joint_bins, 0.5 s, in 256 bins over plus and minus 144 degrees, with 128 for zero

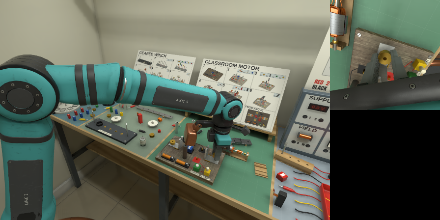R joints 55 10 99 0 71 -160, 451 -565 53, 0 1 -100, -97 -25 0, 23. Camera -124 -495 558, 85 21 -49, 25 -97 1

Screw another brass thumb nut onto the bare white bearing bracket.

128 128 128 128 127 128 1
